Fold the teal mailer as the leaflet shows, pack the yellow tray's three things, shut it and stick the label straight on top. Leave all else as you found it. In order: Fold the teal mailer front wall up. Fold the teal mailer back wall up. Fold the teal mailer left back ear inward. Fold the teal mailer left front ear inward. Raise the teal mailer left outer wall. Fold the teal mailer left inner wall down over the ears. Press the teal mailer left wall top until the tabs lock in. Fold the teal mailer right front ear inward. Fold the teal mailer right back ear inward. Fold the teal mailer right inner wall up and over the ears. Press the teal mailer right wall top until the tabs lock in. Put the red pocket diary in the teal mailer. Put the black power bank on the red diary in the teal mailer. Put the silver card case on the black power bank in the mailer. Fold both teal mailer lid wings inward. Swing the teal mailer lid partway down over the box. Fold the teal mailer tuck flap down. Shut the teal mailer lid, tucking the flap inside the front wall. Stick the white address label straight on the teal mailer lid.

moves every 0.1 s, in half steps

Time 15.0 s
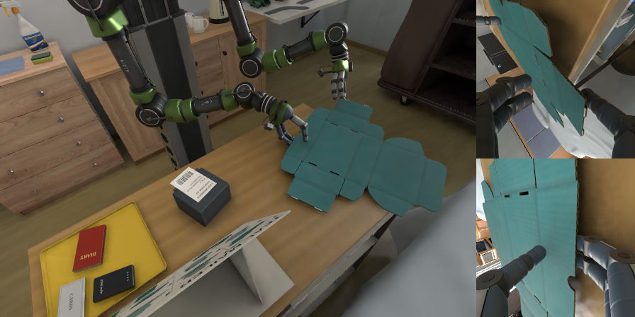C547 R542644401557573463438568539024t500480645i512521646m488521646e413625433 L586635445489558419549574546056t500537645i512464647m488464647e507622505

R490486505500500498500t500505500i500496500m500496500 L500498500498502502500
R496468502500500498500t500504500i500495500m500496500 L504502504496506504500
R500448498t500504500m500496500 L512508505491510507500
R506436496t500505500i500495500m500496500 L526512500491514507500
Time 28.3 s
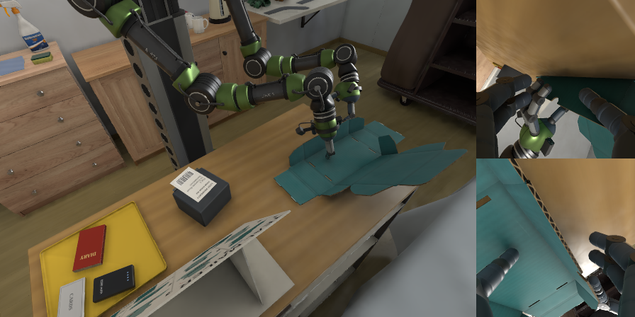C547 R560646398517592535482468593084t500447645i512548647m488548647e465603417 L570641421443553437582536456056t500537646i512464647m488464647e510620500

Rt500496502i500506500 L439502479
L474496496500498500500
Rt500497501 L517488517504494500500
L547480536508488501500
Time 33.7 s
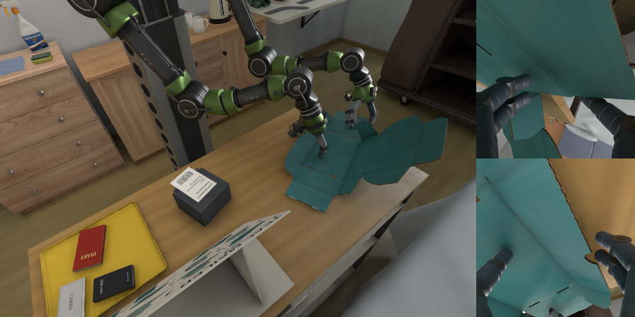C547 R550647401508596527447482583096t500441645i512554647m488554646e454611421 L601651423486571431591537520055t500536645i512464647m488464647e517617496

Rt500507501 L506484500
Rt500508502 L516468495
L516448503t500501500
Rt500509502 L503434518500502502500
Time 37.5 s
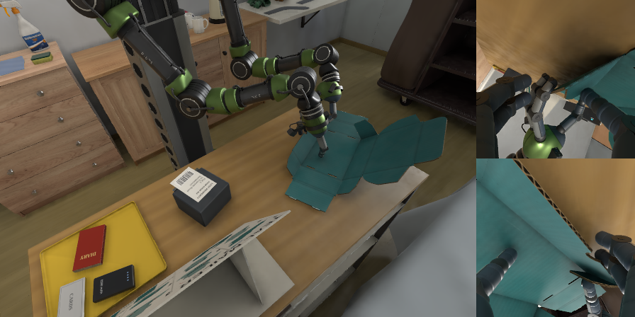C547 R552647401513595529460478589092t500445645i512554647m488554647e456610421 L556640422446556437584536460057t500538646i512464647m488464647e498623504

L547470534506488502500t500499500
L571466546508484503500t500498499
L584472551508482503500
L594486554506480502500
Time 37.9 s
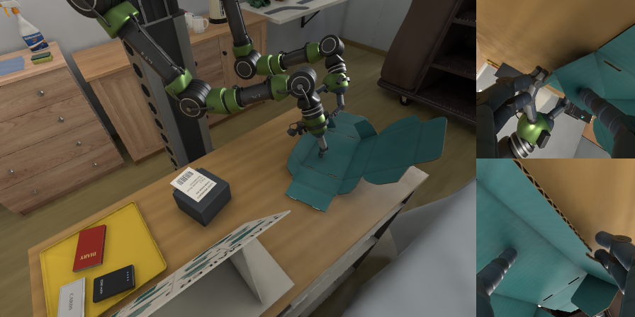C547 R552647401513595529460478589091t500445646i512554647m488554647e456610421 L566636429450557435587538468056t500537645i512464647m488464647e503622504

Rt500507501 L600498554506478502500
L604506554506478502500
L606510555506478502500
L606510555506478502500
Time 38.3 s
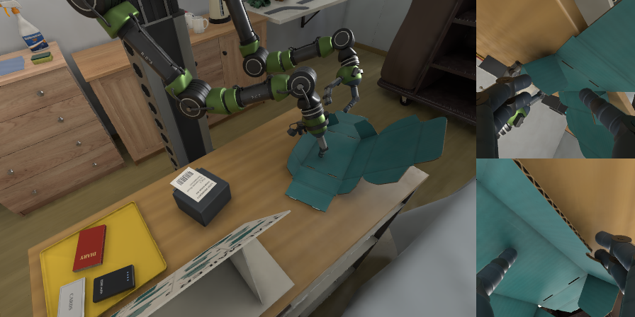C547 R552647401513595529460478589091t500445646i512554647m488554647e456610421 L583636437457558431589541480055t500536645i512464647m488464647e512620504

L598510550506480502500
Rm500499499 L567508535
L535504519504492500500
hold
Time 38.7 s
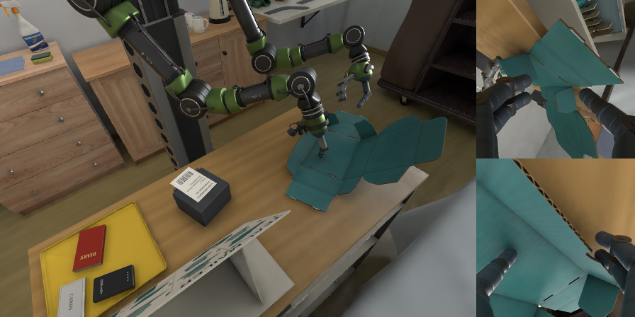C547 R552647401513595529460478589091t500445645i512554647m488554646e456610421 L596638444463559429590543488055t500536645i512464647m488464647e519617504

Rt500506501m500499500
hold
Lt500501501i500499500
Rm500499501 L518512505t500510501i500491500m500491500
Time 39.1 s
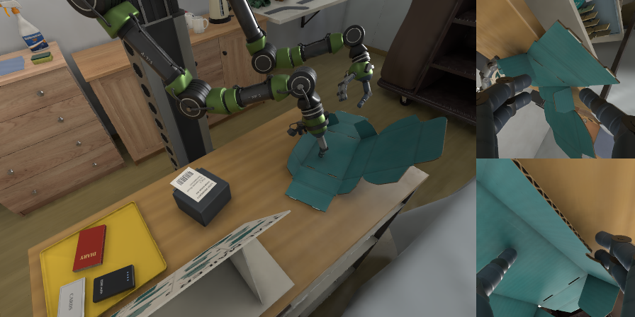C547 R552647401513595529460478589091t500445645i512554647m488554646e456610421 L597638444463560429590542490056t500537646i512464647m488464647e519617504

Rt500506502 L547530514502496500500t500518500i500483500m500483500
L574548524502492502500t500523500i500477500m500477500
L588558527502490502500t500517499
R491524509511502507500 L588560527502490500500
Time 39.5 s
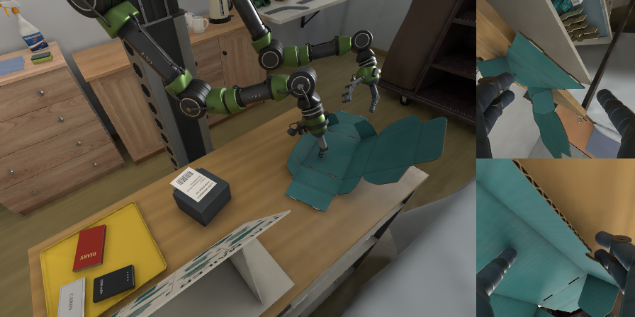C547 R552647401513595529460478589092t500445646i512554647m488554647e456610421 L609645448465560428590544493101t500560646i512442647m488442647e526614504

R491524509511504507500 L584562527502492500500
R495524510513512507500 L567564521504492500500
R499522510517520509500 L545568514
R503522510519530510500 L524572504
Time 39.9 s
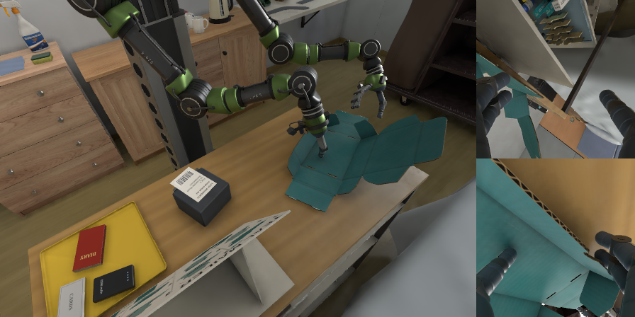C547 R553646401515594530467476591092t500445646i512554647m488554647e457610420 L619656451467560427589545497104t500561645i512440647m488440647e536609504

R505520510521536512500 L510574497
R505520510521538512500 L501570490
R505522510521536512500t500506501 L491562483
R501522510519528510500 L480542468
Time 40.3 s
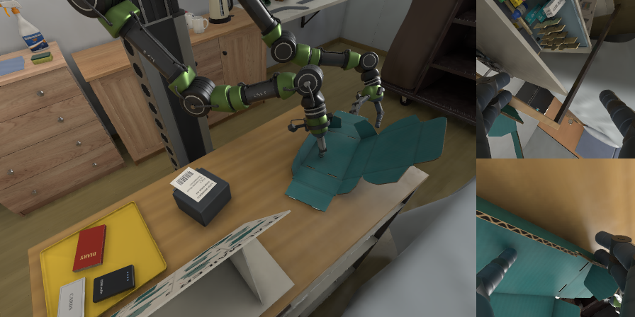C547 R555646401519593532485470594091t500446646i512554647m488554647e460607420 L620668449468561428590544497104t500561645i512440647m488440647e539607504

L470522453
Rm500499500 L469492455
L478458470
Rt500504501 L489432485498502502500
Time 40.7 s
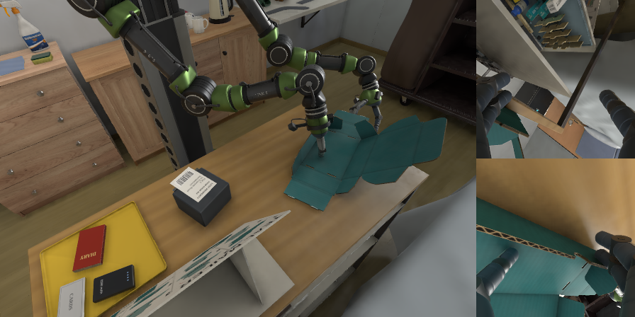C547 R556646401520592533489469594090t500447646i512554647m488554647e461607420 L616666443468561428590544497104t500561645i512440647m488440647e535609501

Rt500503501 L495420488496504506500
L495418482493506508500
L494418473491508509500
Rt500502502 L491420463491508511500m500499499
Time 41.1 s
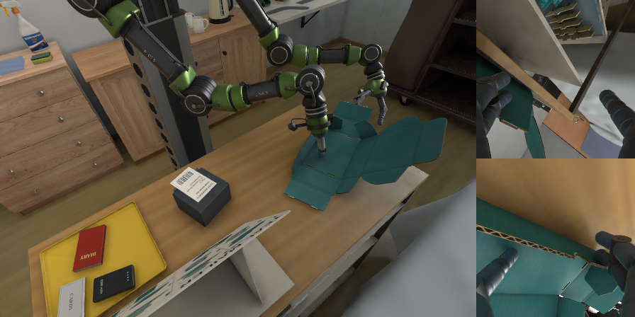C547 R556646402520592533489469594090t500446645i512554647m488554647e461607420 L615653440463557427588547493104t500561645i512440647m488440647e535609501

L488420455491510511500
L484430445491510509500
Rt500502501 L479442436493508509500
Rt500501501 L476454426493508508500m500498500
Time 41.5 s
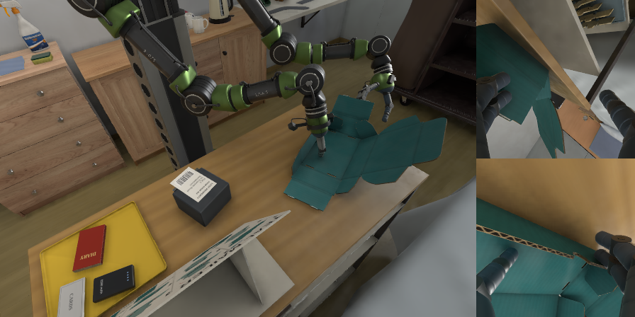C547 R556645402520592533489469594090t500446646i512554647m488554647e461607420 L612641431456551426585552486104t500561645i512440647m488440646e538606498

Rt500501500m500500499 L470466419495506508500
L473478432498506506500
L483490457
Rt500501501 L493496481
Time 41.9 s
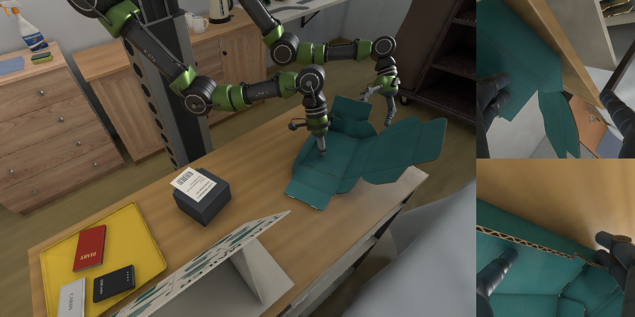C547 R556646402519592533489469594090t500446645i512554647m488554646e461607420 L609638421453549427582554483105t500561645i512440647m488438646e539605493

Rt500500501
hold
Rm500501501 Lm500501500
Rt500500501 L494500494
L488498471500500502500
